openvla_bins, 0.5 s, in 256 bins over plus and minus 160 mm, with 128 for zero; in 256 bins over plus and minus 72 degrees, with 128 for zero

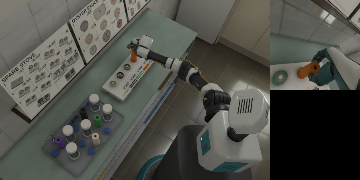R -2 -274 1720, -9 51 86, -36 -82 45, 32, tips 15 24 124, 24 70 125, 6 71 125, -10 42 56, -22 42 51. Base. Camera 1485, 8 -51 -86

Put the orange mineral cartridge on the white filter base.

128 128 128 128 128 128 136 128 117 129 128 138 128 128 138 129 129 126 132 128 127 131 128 128 128
